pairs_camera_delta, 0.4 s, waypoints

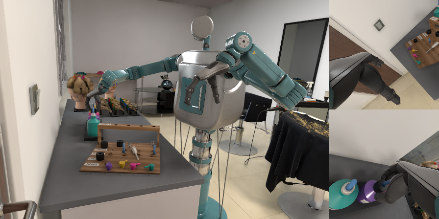R -423 -2 1280, -6 97 24, -93 -14 34, 46, tips 15 17 124, 24 78 125, 7 78 125. L 131 -31 736, -6 97 24, 93 -3 36, 96, tips 15 12 123, 21 -106 124, 4 -106 125. Base. Camera 476, 6 -97 -24

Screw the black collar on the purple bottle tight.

R: position x=+1 y=+0 z=+0 rotation rx=+2.4 ry=-45.8 rz=-11.7 grip=-2 thumb thumb_x=+0 thumb_y=+0 thumb_z=+0 index index_x=+0 index_y=-1 index_z=+0 middle middle_x=+0 middle_y=-1 middle_z=+0 | L: position x=+0 y=+0 z=+0 rotation rx=-0.1 ry=+0.0 rz=+0.0 | base forward=+0 left=+0 turn_left=+0.0
